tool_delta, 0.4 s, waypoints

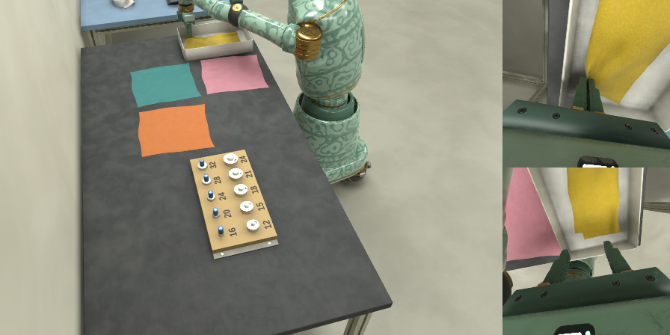R -69 934 1812, 0 100 0, -27 0 96, 60. L -279 1043 1849, 1 100 0, 26 0 -97, 2. Base. Camera 1078, 0 72 69, 100 0 0

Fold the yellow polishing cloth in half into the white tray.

R500500500 L499500506500500500498 B500500500
